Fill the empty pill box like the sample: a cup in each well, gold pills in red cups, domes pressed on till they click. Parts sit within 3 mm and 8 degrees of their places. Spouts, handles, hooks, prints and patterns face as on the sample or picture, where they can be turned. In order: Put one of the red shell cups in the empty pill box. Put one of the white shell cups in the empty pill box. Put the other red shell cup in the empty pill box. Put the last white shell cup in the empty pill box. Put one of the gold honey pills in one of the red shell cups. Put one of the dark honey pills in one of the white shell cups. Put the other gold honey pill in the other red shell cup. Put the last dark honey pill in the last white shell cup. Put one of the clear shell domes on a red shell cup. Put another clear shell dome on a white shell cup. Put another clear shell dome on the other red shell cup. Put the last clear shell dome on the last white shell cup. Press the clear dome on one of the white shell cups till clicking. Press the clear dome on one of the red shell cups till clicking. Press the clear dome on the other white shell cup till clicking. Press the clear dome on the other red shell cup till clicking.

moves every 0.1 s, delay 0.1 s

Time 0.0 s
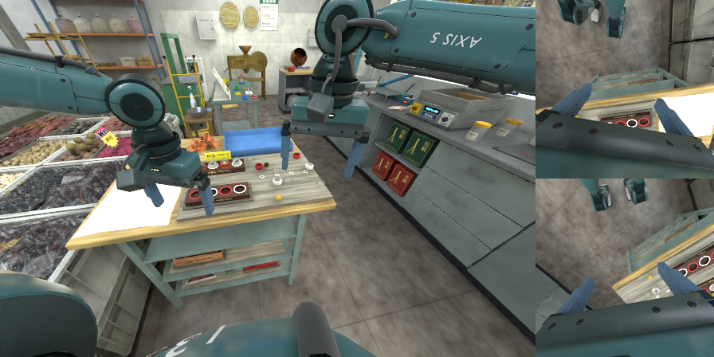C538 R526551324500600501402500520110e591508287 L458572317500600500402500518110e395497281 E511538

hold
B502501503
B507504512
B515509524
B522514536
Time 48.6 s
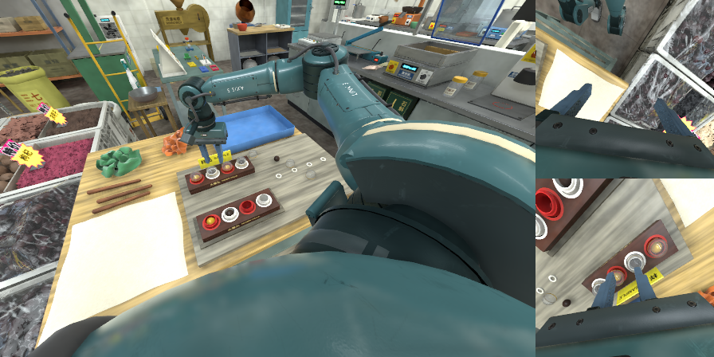C547 R457598366500600500400500499034e531530354 L405568238500600500433500426110e403494165 E453547

R481505547501503500500
R482508545501503500500
R486519535501503500500
R491529522501503500500
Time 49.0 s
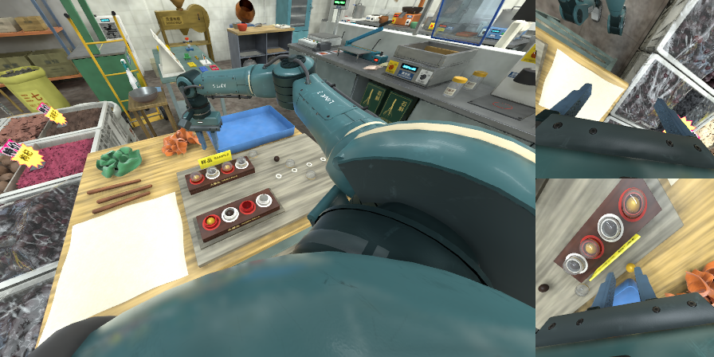C547 R449601385500600500400500503034e517535352 L405568238500600500433500426110e403494165 E453547

R495530511
R498524504501501501500
R500513500
R501505500500501500500
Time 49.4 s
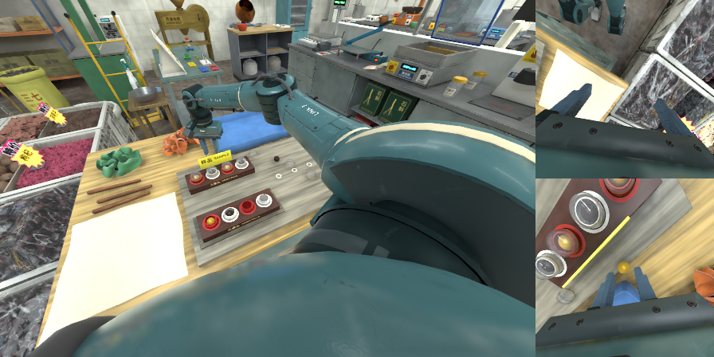C547 R447612389500600500400500506034e509542349 L405568238500600500433500426110e403494165 E453547

R500500500
hold
hold
R500500500
R500504500
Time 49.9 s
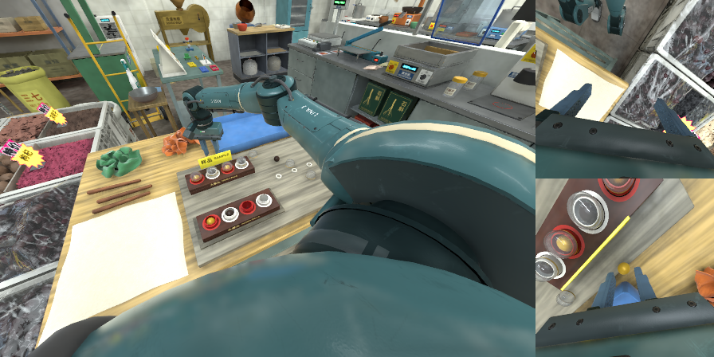C547 R447612389500600500400500506034e509543349 L405568238500600500433500426110e403494165 E453547

R501511500
R502515500
R501515500
R500511500
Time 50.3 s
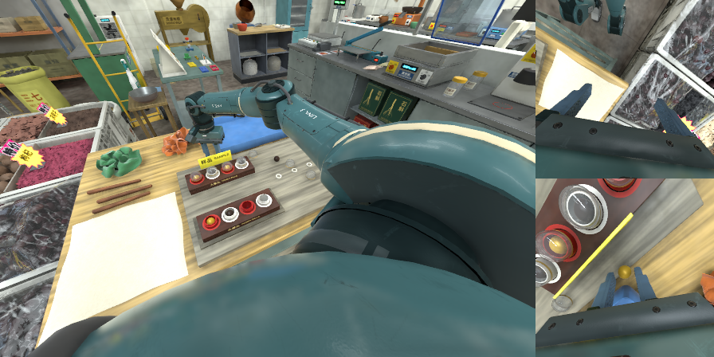C547 R448617389500600500400500506034e508545348 L405568238500600500433500426110e403494165 E453547

hold
hold
R500500500500500500488
hold
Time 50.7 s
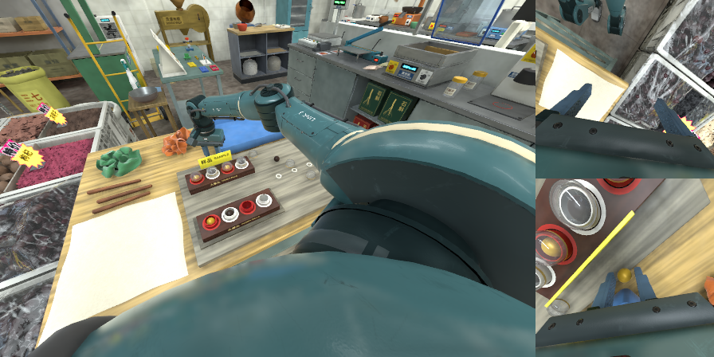C547 R448619389500600500400500506034e508546348 L405568238500600500433500426110e403494165 E453547

hold
hold
R500498500
R500489500
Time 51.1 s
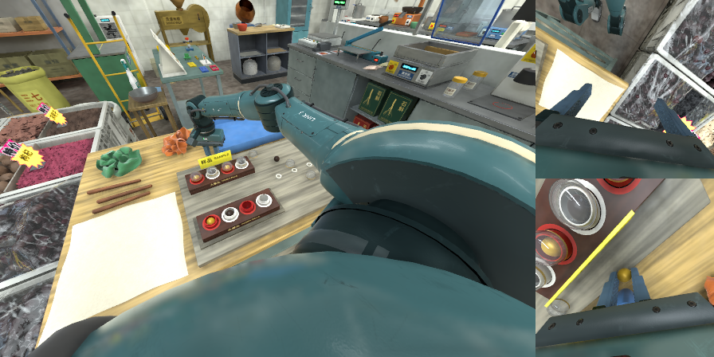C547 R448619389500600500400500506023e508546348 L405568238500600500433500426110e403494165 E453547

R500477500
R500463500
R501454499
R508460487
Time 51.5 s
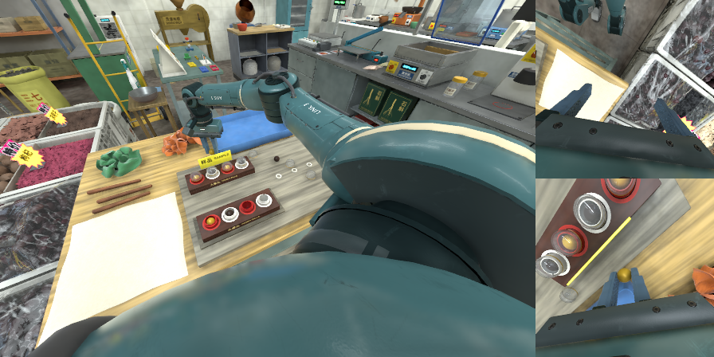C547 R448607389500600500400500506023e510541349 L405568238500600500433500426110e403494165 E453547

R518474472e538477511
R526486462e545481510
R529494456
R530499453
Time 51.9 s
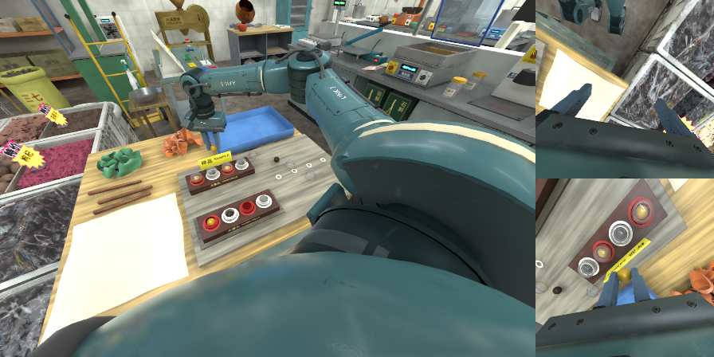C547 R456597377500600501400500506023e524532353 L405569238500600500433500426110e402494166 E453547

R530500453
R530502452
R530504452
R529507453
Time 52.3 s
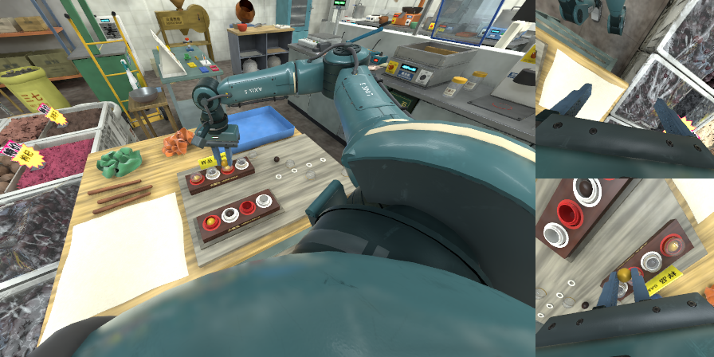C547 R469597357500600501400500506023e542531354 L405569238500600500433500426110e403494166 E453547

R529509454e525501497
R528512456e521502497
R527514458e517505497
R521515467
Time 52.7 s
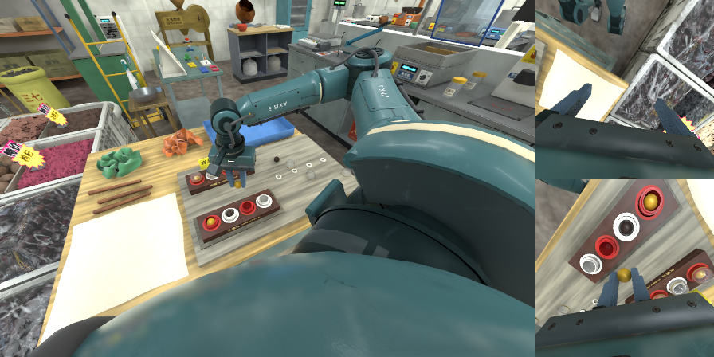C547 R482602337500600501400500506023e553532353 L405569238500600500433500426110e403494166 E453547

R513514479
R507509489
hold
hold
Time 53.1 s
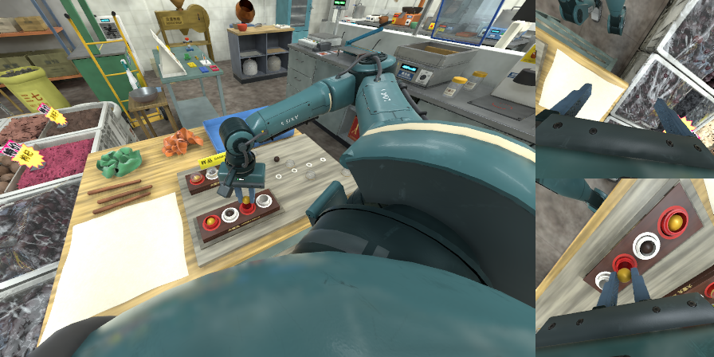C547 R487606329500600500400500506023e556534353 L405569238500600500433500426110e403494166 E453547

hold
R499505500
R498511500
R499512500
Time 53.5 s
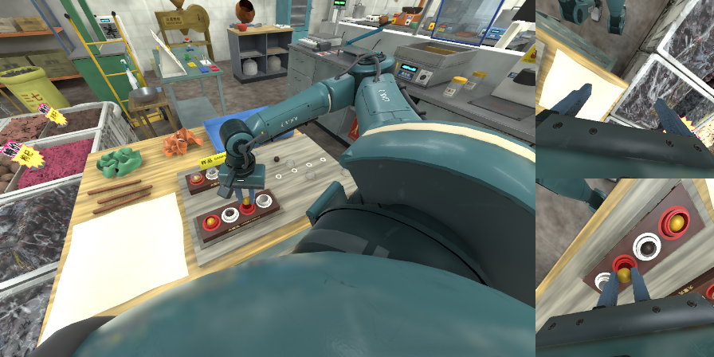C547 R487608329500600500400500506023e556534353 L405569238500600500433500426110e403494166 E453547

R500509500
R500506500
R499503500500500500508
hold
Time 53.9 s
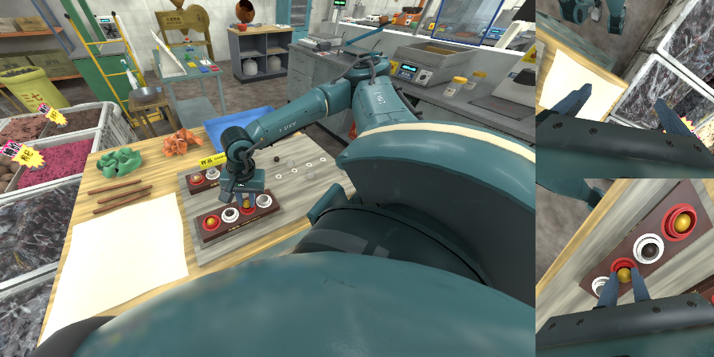C547 R486612329500600500400500506023e554536353 L405569238500600500433500426110e403494166 E453547

hold
hold
R501499501
R503493506
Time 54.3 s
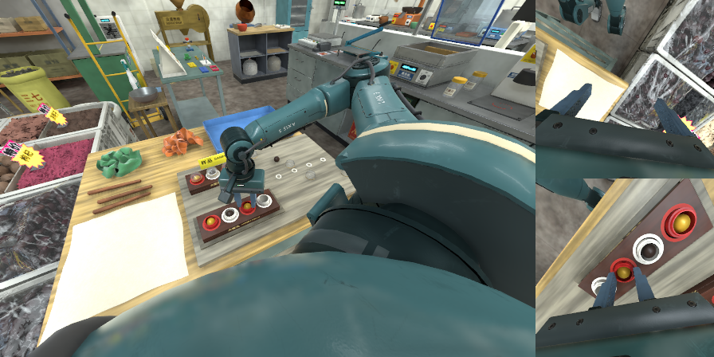C547 R486612329500600500400500506031e554536353 L405569238500600500433500426110e403494166 E453547

R506487515
R512488530500498500500
R518492543500497500503
R520496550500495500500
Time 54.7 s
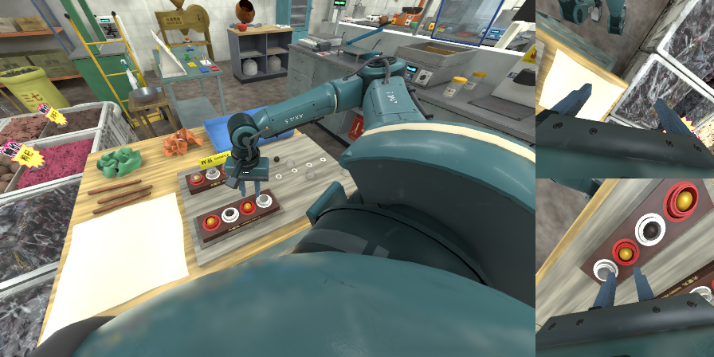C547 R490607339500600500400500504031e560535351 L405569238500600500433500426110e403494166 E453547

R521499551500494500500
R521501551500493500500
R521502550501493500500e511499494
R521503551501493500500
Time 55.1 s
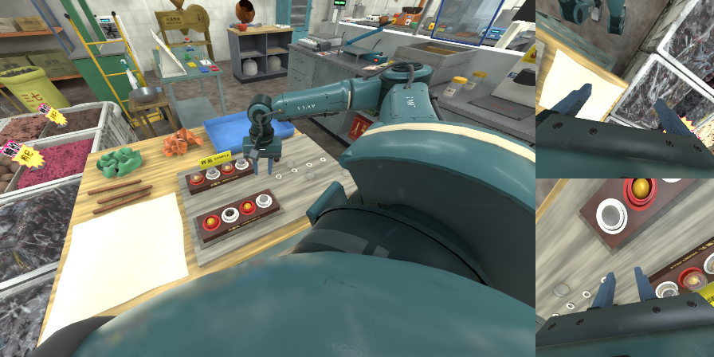C547 R499607361500600499400500496034e571536347 L405569238500600500433500426110e403494166 E453547

R521505551500493500500
R520509548500493500500
R518511544501493500500
R513511533501494500500
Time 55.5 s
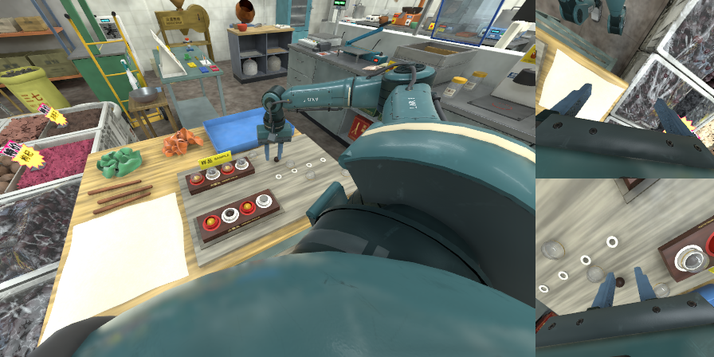C547 R508610382500600499401499485034e572537347 L405569238500600500433500426110e403494166 E453547

R509510521501496500500
R504506511
R501502503500499499500
hold
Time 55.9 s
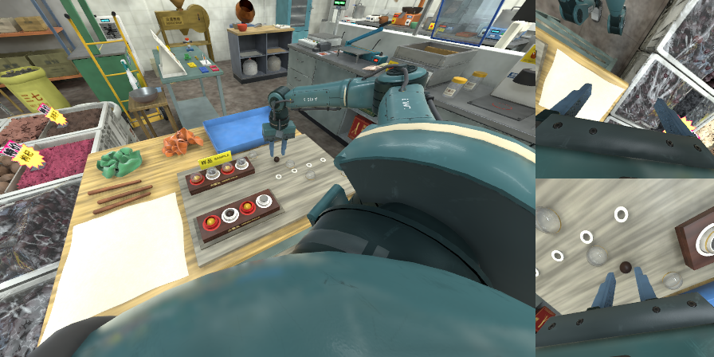C547 R511613391499600500402499481034e570538348 L405569238500600500433500426110e403494166 E453547

R500500500
R500501500
R499507499
R499514498
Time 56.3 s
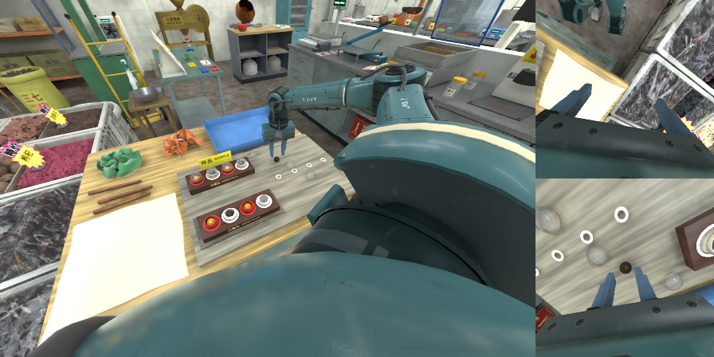C547 R511614391500600500402500480034e570538348 L405569238500600500433500426110e403494166 E453547

R499516499
R500513500
R500507500
hold
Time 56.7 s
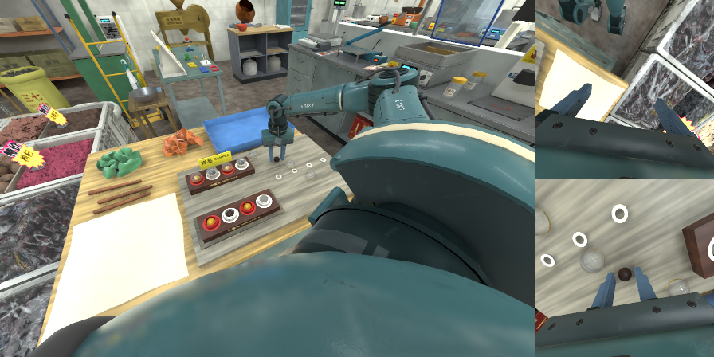C547 R511620390500600500402500480034e568539349 L405569238500600500433500426110e403494166 E453547

hold
R500500500500500500487
hold
hold
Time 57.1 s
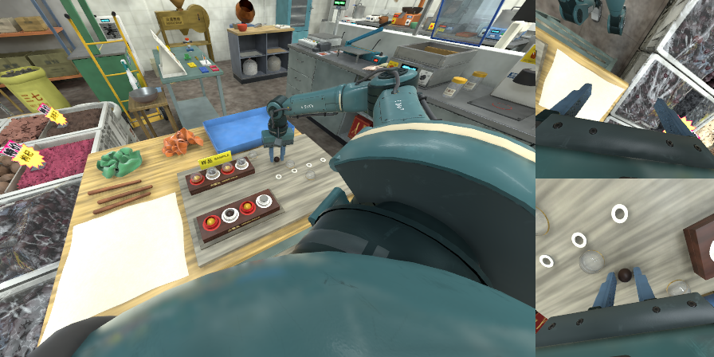C547 R511620390500600500402500480027e568539349 L405569238500600500433500426110e403494166 E453547

hold
R500498500
R499490499
R498480496
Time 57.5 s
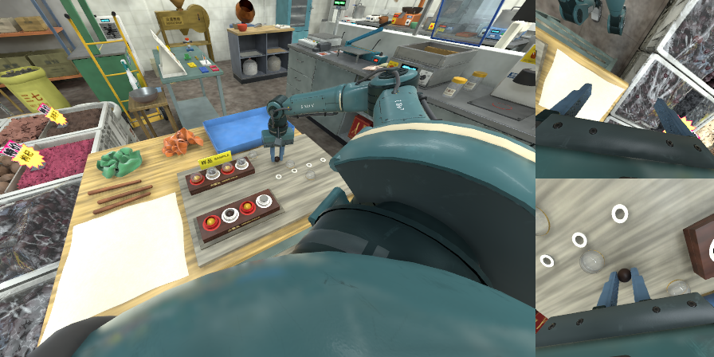C547 R511619390500600500402500480023e568539349 L405569238500600500433500426110e403494166 E453547

R496474483
R493474469500501501500
R491480459500502500500
R490486454500503500500
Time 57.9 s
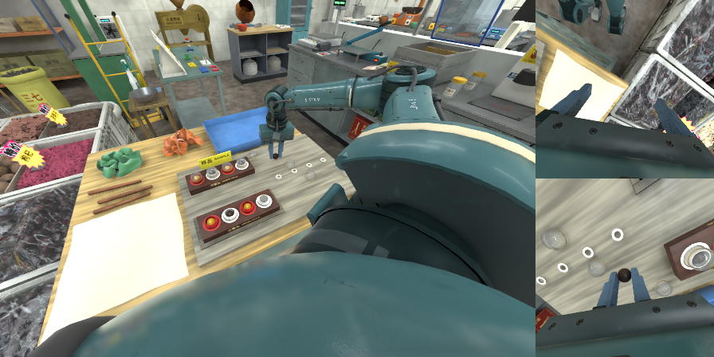C547 R509609381500600500402500481023e573538347 L405569238500600500433500426110e403494166 E453547

R489491452500503500500
R489494450500503500500e504497498 Le500501500
R489497450499503500500e500496500
R489499451499503500500
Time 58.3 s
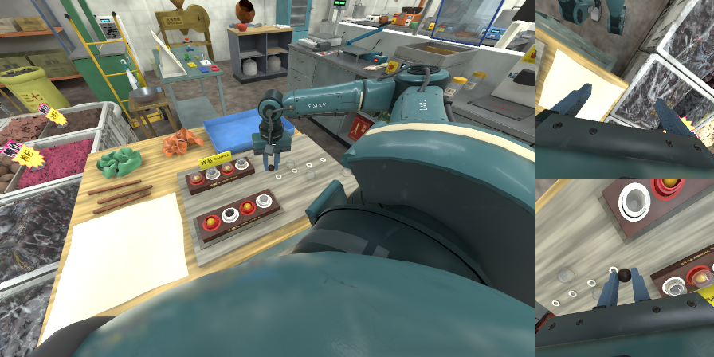C547 R504605359500600501401500486023e577537344 L405569238500600500433500426110e403494166 E453547

R489502452499503500500
R490503457500503500500
R493504467499503500500
R495504478
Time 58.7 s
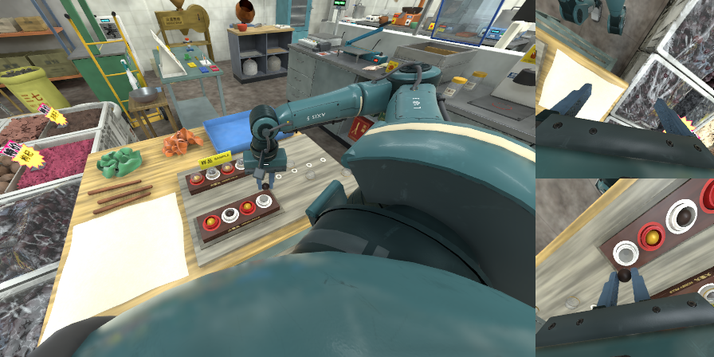C547 R500606340500600501401500490023e574536346 L405569238500600500433500426110e403494166 E453547

R498503489
hold
R500500500
hold
hold
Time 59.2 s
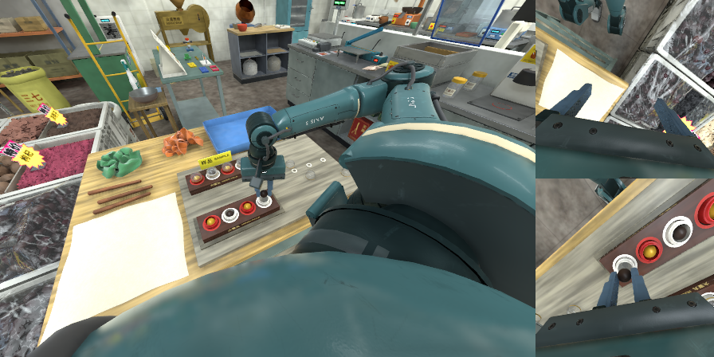C547 R499607336500600500400500491023e572537347 L405569238500600500433500426110e402494166 E453547

hold
R500505500
R499510500
R499511500
R500509500
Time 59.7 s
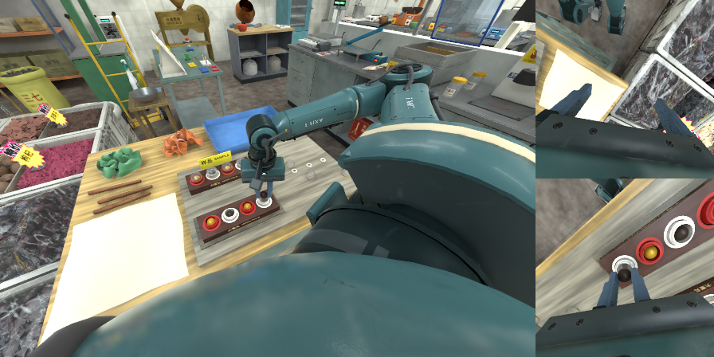C547 R499609336500600500400500491023e571537347 L405569238500600500433500426110e402495166 E453547

R500506500
R500504500501500500508
hold
hold
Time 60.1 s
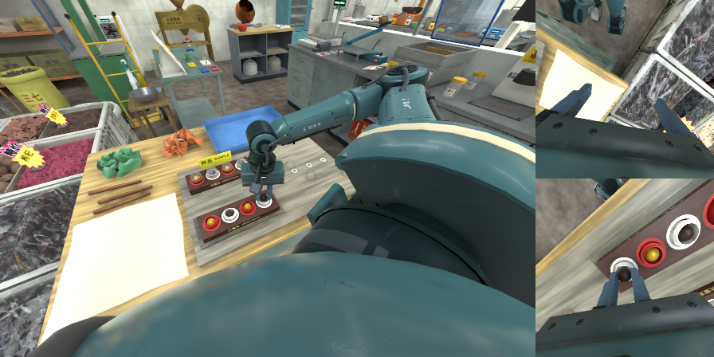C547 R499612336500600500400500491026e570538348 L405569238500600500433500426110e402494166 E453547

R500500500
R501499501
R504494507
R508490516
R515491531500502500500
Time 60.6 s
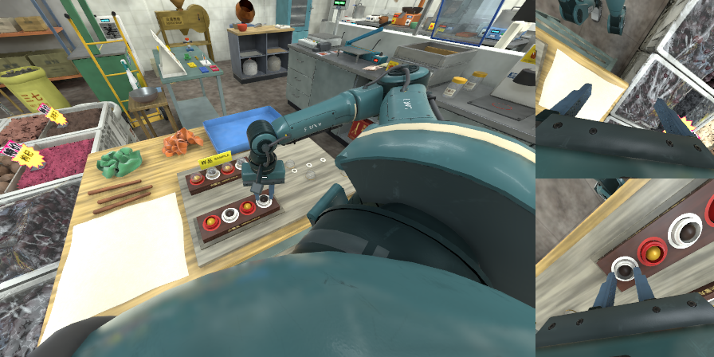C547 R500611337500600501400500491031e572538347 L405569238500600500433500426110e403495166 E453547

R522495542500503500518
R525499547500503500500
R525500549500504500500
R525502549500505500500
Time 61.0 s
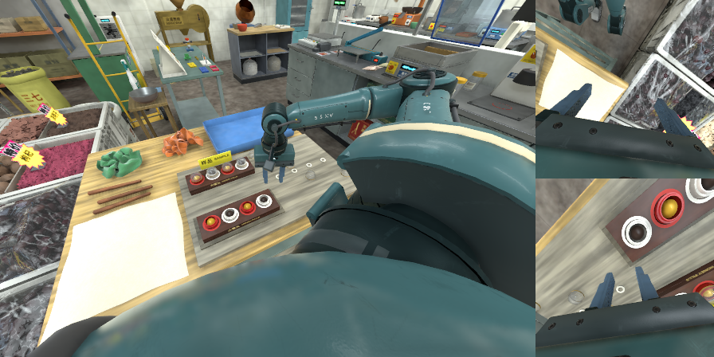C547 R508608353500600500400500494042e581538342 L405569238500600500433500426110e402495166 E453547

R526504549500505500500
R525507547501505500500
R522509543501505500500
R517509533501504499500
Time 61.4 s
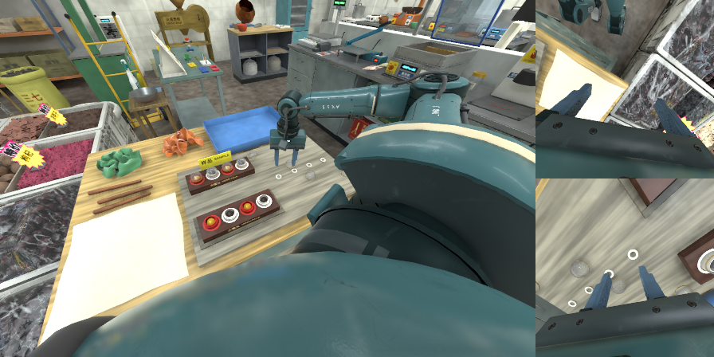C547 R519610374499600500400499502049e584539340 L405569238500600500433500426110e402495166 E453547

R511508521
R505505510500501500500
hold
hold
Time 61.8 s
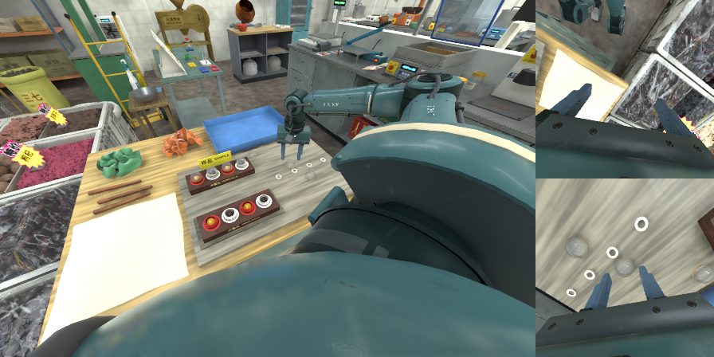C547 R524613385500600500400500506049e582539341 L405569238500600500433500426110e403495166 E453547

hold
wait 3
R499500499
hold
R500500500
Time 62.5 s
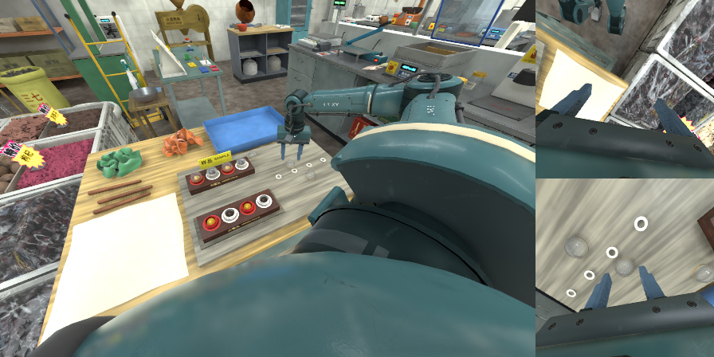C547 R524613385500600500400500506049e582539341 L405569238500600500433500426110e403494166 E453547

hold
R500501500
R500508500
R501515501
R501517501
R500515500
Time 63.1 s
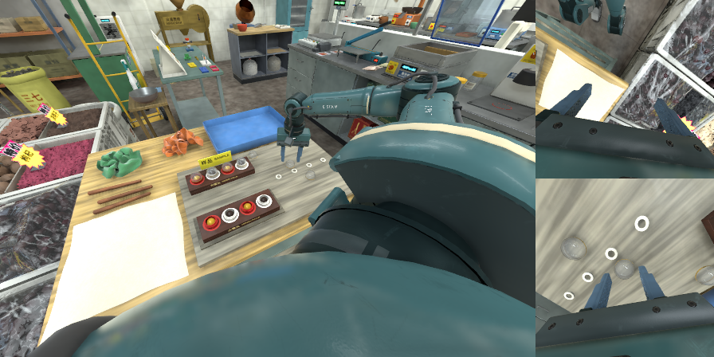C547 R524617385500600500400500506049e582540341 L405569238500600500433500426110e403494166 E453547

R500510500
R500506500
R500503500
hold
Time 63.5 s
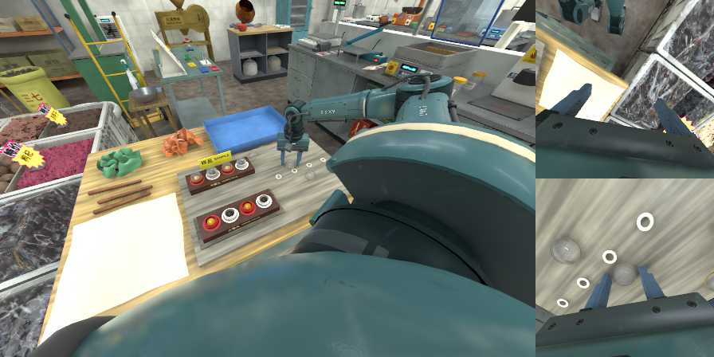C547 R524621385500600500400500506049e580540342 L405569238500600500433500426110e403494166 E453547

hold
R500500500500500500487
hold
hold
hold
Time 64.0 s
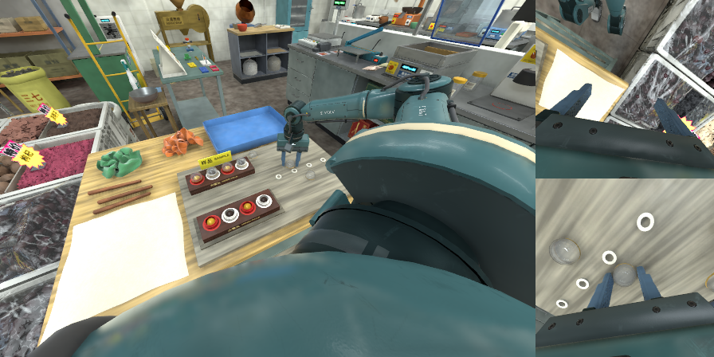C547 R524622385500600500400500506038e580540342 L405569238500600500433500426110e403494166 E453547

R500498500
R499489499
R496480496
R486475486
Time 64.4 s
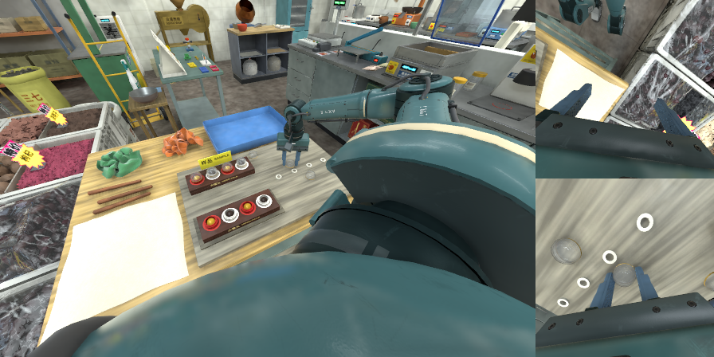C547 R524620385500600500400500506037e581540342 L405569238500600500433500426110e403495166 E453547

R476475474
R469480467
R466486464
R465490462
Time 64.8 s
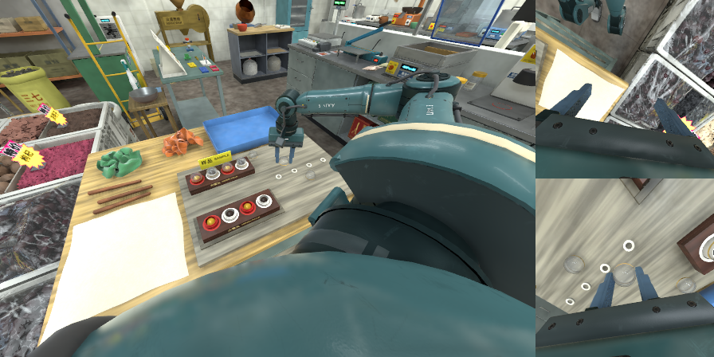C547 R515610375500600500400500506037e581539342 L405569238500600500433500426110e403494166 E453547

R465493462
R465495462e477495513 Le500500499
R465496461
R465496462
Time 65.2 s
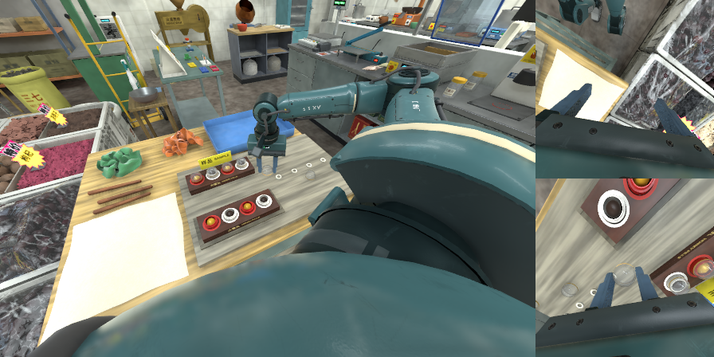C547 R500606358500600500400500506037e573538347 L405569238500600500433500426110e402494166 E453547

R465498462
R464498462
R464499461
R465501462e453497508
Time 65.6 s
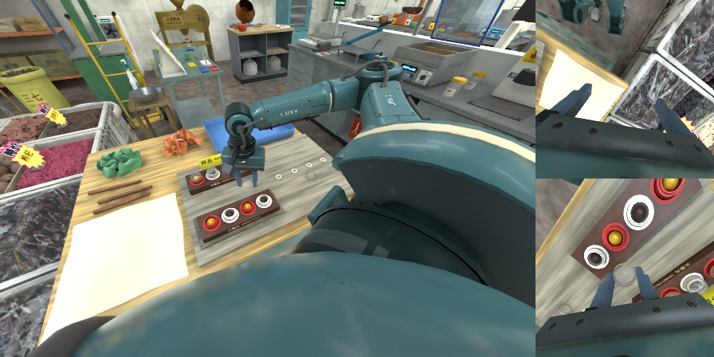C547 R484605341500600500400500506037e557537352 L405569238500600500433499426110e403494166 E453547

R465502462e450498505
R466502464e452500502
R469504466e455503499
R476504474e464502497
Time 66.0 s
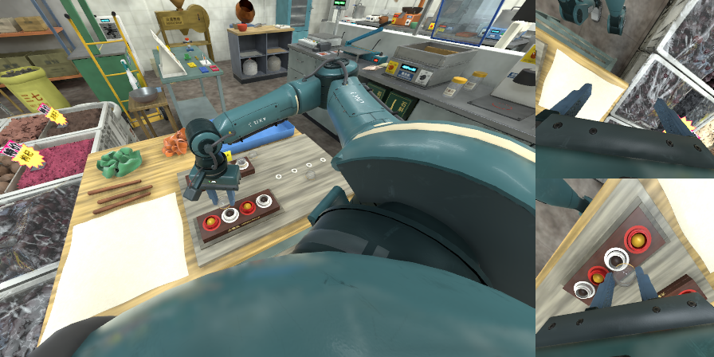C547 R469605325500600500400500506037e536536355 L405569238500600500433499426110e403494166 E453547

R484503483
R492502491
hold
hold
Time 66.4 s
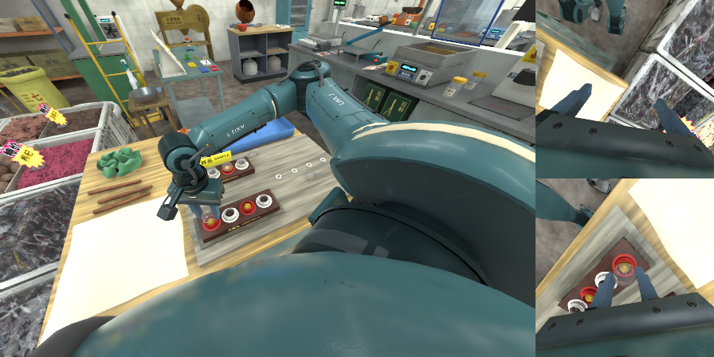C547 R462607316500600500400500506037e525537354 L405569238500600500433500426110e403494166 E453547

hold
hold
R500507500
R500513500
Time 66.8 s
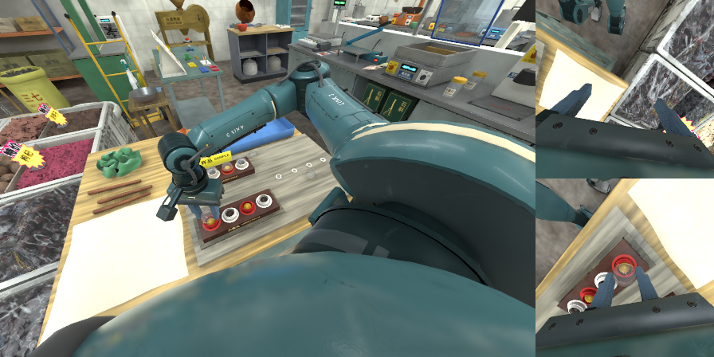C547 R462607316500600500400500506037e525537354 L405569238500600500433500426110e403494166 E453547

R500512500
R500508500
R501506500
R501504500500500500509
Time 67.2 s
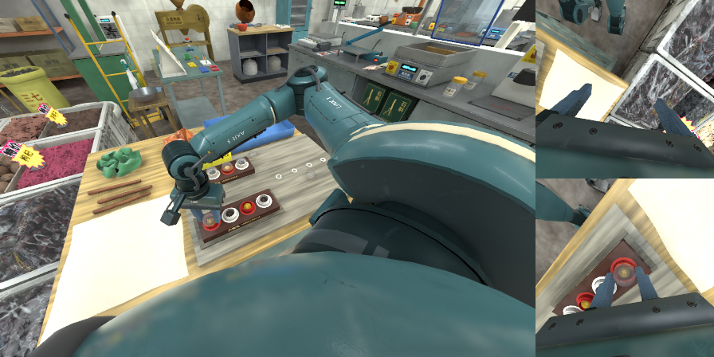C547 R461611316500600500400500506037e524540353 L405569238500600500433500426110e403494166 E453547

hold
hold
hold
R500498500
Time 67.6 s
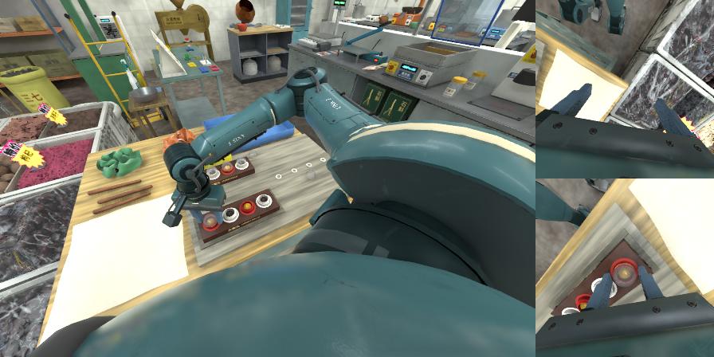C547 R462613316500600500400500506046e525540353 L405569238500600500433500426110e403494166 E453547

R500489500
R500480503
R504478516
R509481531500500500503
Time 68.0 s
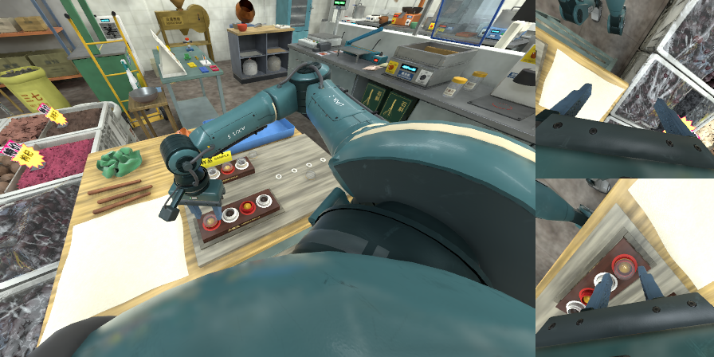C547 R462607317500600500400500506046e525538354 L405569238500600500433500426110e403494166 E453547

R513487543
R514492547
R514496549
R514498549e524498499
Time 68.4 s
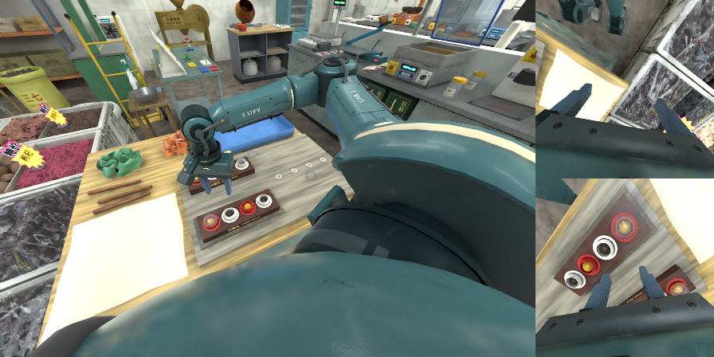C547 R467601336500600500400500506049e538536355 L405569238500600500433500426110e403494166 E453547

R514500549e519496498
R514501548 Le500501500
R514502548e512504499
R515503549e510505499
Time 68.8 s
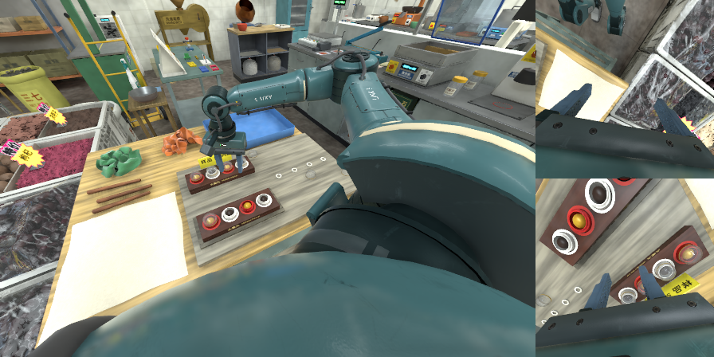C547 R473601357500600500400500506049e547534354 L405569238500600500433500426110e403495165 E453547

R516507549
R514506548
R514508548
R513511547
